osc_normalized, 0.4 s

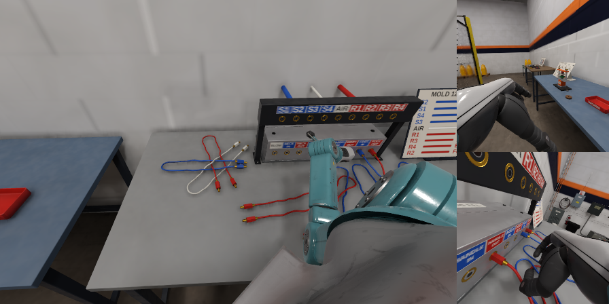R 227 -734 910, 20 -40 -89, -60 -77 21, 17, tips 16 25 106, 17 69 107, 6 43 73. L 394 476 1064, 68 -21 -70, -52 -82 -25, 72, tips 15 12 123, 16 -106 124, 6 -44 74. Base. Head -42 42. Camera 106 -56 1449, 55 -50 -67, -67 -74 0

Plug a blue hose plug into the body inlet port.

[-0.070, 0.056, 0.054, -0.003, -0.004, 0.002, 0.66, 0.000, 0.000, 0.000, 0.000, 0.000, 0.000, 0.000, 0.000, 0.000, 0.000, 0.000, 0.000, 0.000, 0.000, 0.000, -0.50, 0.000, 0.000, 0.000, 0.000, 0.000, 0.000, 0.000, 0.000, 0.000, 0.000, 0.000, 0.000, 0.000, 0.000]
